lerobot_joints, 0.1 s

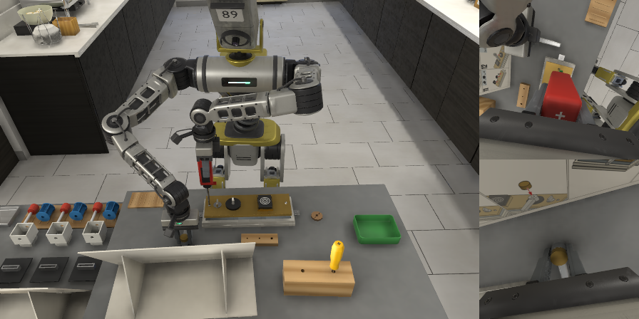R joints 75 34 -104 86 78 -68 -130, 463 -163 16, 1 0 -100, 11 -99 0, 27. L joints 105 0 -100 96 -77 77 11, 337 -90 219, 0 -3 -100, -99 -12 0, 42. Torso joints 454. Base. Camera 1195 113 948, -78 -9 -62, -9 100 -3
{"right_j1.pos": 75.2, "right_j2.pos": 33.7, "right_j3.pos": -103.6, "right_j4.pos": 86.0, "right_j5.pos": 78.1, "right_j6.pos": -67.6, "right_j7.pos": -130.2, "right_grip.pos": 24, "left_j1.pos": 104.5, "left_j2.pos": -0.5, "left_j3.pos": -100.0, "left_j4.pos": 96.3, "left_j5.pos": -76.6, "left_j6.pos": 76.8, "left_j7.pos": 11.3, "left_grip.pos": 38, "t1.pos": 453.8, "forward.pos": 0.0, "left.pos": 0.0, "turn_left.pos": 0.0}

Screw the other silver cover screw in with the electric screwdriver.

{"right_j1.pos": 75.3, "right_j2.pos": 33.8, "right_j3.pos": -103.6, "right_j4.pos": 86.1, "right_j5.pos": 78.2, "right_j6.pos": -67.8, "right_j7.pos": -130.2, "right_grip.pos": 0, "left_j1.pos": 104.6, "left_j2.pos": -0.1, "left_j3.pos": -99.9, "left_j4.pos": 97.1, "left_j5.pos": -77.1, "left_j6.pos": 76.1, "left_j7.pos": 11.5, "left_grip.pos": 1, "t1.pos": 453.2, "forward.pos": 0.1, "left.pos": -0.1, "turn_left.pos": 0.0}
